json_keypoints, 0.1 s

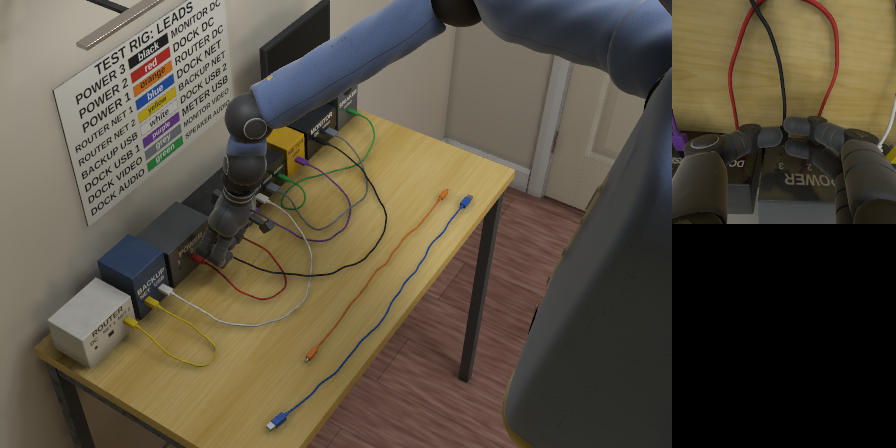R 881 -155 45, 25 4 -97, -5 100 3, 2, tips 0 -14 158, 15 9 160, -15 12 162. Base. Camera -12 810 1370, 39 -61 -69, -84 -55 0
{"arm": {"points": [851.1, -159.8, 161.3, 881.6, -165.5, 44.9, 880.6, -144.0, 45.5], "thumb": [0.0, -13.5, 158.4], "index": [15.2, 8.8, 159.9], "middle": [-15.2, 12.2, 161.7]}, "base": [0.0, 0.0, 0.000]}

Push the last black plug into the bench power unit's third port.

{"arm": {"points": [866.4, -157.6, 159.4, 897.8, -162.9, 43.2, 897.0, -142.9, 43.8], "thumb": [0.0, -6.6, 154.5], "index": [15.2, 3.8, 156.8], "middle": [-15.2, 5.0, 157.4]}}
